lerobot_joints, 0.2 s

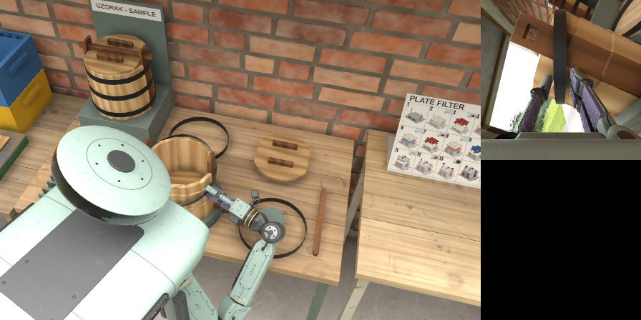R joints 106 29 -81 131 -50 85 15, 518 43 175, 4 100 8, 40 6 -92, 32. Torso joints 618. Base. Camera -245 -530 1423, 56 35 -75, 55 -83 3
{"j1.pos": 105.5, "j2.pos": 29.4, "j3.pos": -81.3, "j4.pos": 130.8, "j5.pos": -49.9, "j6.pos": 84.8, "j7.pos": 15.3, "grip.pos": 27, "t1.pos": 617.5, "forward.pos": 0.0, "left.pos": 0.0, "turn_left.pos": 0.0}

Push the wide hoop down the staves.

{"j1.pos": 105.5, "j2.pos": 29.4, "j3.pos": -81.4, "j4.pos": 130.8, "j5.pos": -50.0, "j6.pos": 84.7, "j7.pos": 15.6, "grip.pos": 0, "t1.pos": 617.6, "forward.pos": 0.0, "left.pos": 0.0, "turn_left.pos": 0.0}
